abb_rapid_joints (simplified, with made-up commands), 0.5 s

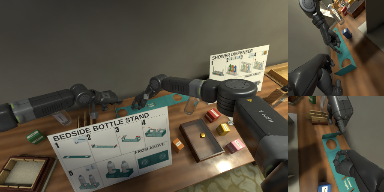R joints 72 15 -101 62 99 -46 -15, 496 -3 40, -27 -9 -96, 48 85 -22, 0, tips 33 78 94, 26 110 121, 5 40 64, -10 38 59, -22 38 54. L joints 64 48 -89 94 72 -33 -19, 496 164 73, 18 6 -98, -45 89 -2, 29, tips 16 -16 107, 16 -77 108, 6 -44 74, -10 -40 66, -21 -39 59. Torso joints 384. Base. Camera 71 1 672, 64 -2 -77, -2 -100 0
T_ROB_R: MoveAbsJ [72.3,14.8,-101.3,62.1,99.1,-46.1,-14.6], v10, fine, tool0;
T_ROB_R: g_MoveTo 0.0;
T_ROB_R: Set_thumb [33.2,78.0,94.1];
T_ROB_R: Set_index [26.3,110.4,121.4];
T_ROB_R: Set_middle [5.3,40.1,64.2];
T_ROB_R: Set_ring [-9.7,38.0,58.6];
T_ROB_R: Set_little [-22.3,37.9,54.2];
T_ROB_L: MoveAbsJ [63.9,47.9,-89.1,93.7,71.8,-33.3,-19.0], v10, fine, tool0;
T_ROB_L: g_MoveTo 29.1;
T_ROB_L: Set_thumb [16.1,-16.4,107.1];
T_ROB_L: Set_index [15.9,-77.4,107.7];
T_ROB_L: Set_middle [6.1,-43.8,74.1];
T_ROB_L: Set_ring [-9.6,-39.8,66.2];
T_ROB_L: Set_little [-21.4,-39.2,59.5];
Set_torso [383.6];
Set_base [0.0,0.0,0.0];

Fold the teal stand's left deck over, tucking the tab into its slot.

T_ROB_R: MoveAbsJ [73.2,20.9,-98.1,62.7,101.6,-50.4,-21.1], v150, fine, tool0;
T_ROB_R: Set_thumb [33.1,78.8,94.1];
T_ROB_R: Set_index [28.4,109.6,121.4];
T_ROB_R: Set_middle [5.3,40.4,64.9];
T_ROB_R: Set_ring [-9.7,37.6,58.3];
T_ROB_R: Set_little [-22.2,38.0,54.1];
T_ROB_L: MoveAbsJ [61.4,54.6,-85.5,99.6,72.8,-36.4,1.2], v100, fine, tool0;
T_ROB_L: Set_thumb [15.9,-16.6,107.1];
T_ROB_L: Set_index [15.7,-77.9,107.5];
T_ROB_L: Set_middle [6.1,-43.8,74.2];
T_ROB_L: Set_ring [-9.7,-39.9,65.9];
T_ROB_L: Set_little [-21.0,-39.3,59.1];
Set_base [-0.1,-0.2,0.0];
